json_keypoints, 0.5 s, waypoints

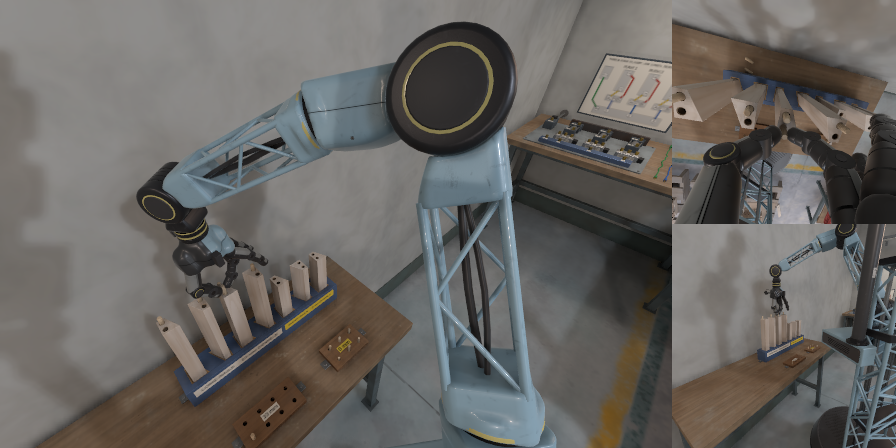R 523 402 335, 7 -6 -100, 71 -70 9, 6, tips 0 -15 175, 30 114 166, 0 14 178, -30 108 169. Base. Camera 25 193 908, 76 -10 -64, -13 -99 0
{"arm": {"points": [514.3, 409.1, 454.1, 513.8, 411.3, 333.4, 532.0, 393.5, 335.7], "thumb": [0.0, -15.2, 175.5], "index": [30.3, 114.0, 165.7], "middle": [0.0, 13.7, 178.0], "ring": [-30.3, 107.8, 168.8]}, "base": [0.0, 0.0, 0.000]}

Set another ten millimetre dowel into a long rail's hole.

{"arm": {"points": [514.6, 408.7, 454.4, 510.1, 414.6, 333.2, 536.1, 389.2, 336.5], "thumb": [0.0, -20.9, 175.5], "index": [30.3, 116.4, 164.8], "middle": [0.0, 18.4, 178.1], "ring": [-30.3, 111.2, 167.3]}, "base": [0.1, 0.0, 0.000]}
